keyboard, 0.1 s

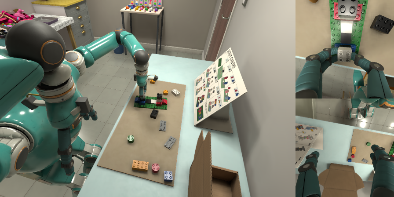R -159 337 223, 0 100 0, 3 0 100, 126, tips 0 -75 146, 12 74 147, -12 74 147. L -20 585 681, 2 100 4, -8 4 -100, 25, tips 0 21 144, 12 -22 146, -12 -22 146. Base. Camera 1454, 1 67 74, 100 -2 0

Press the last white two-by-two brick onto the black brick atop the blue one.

L> r4 x13 thumb 0 7 2 index 0 -6 1 middle 0 -6 1
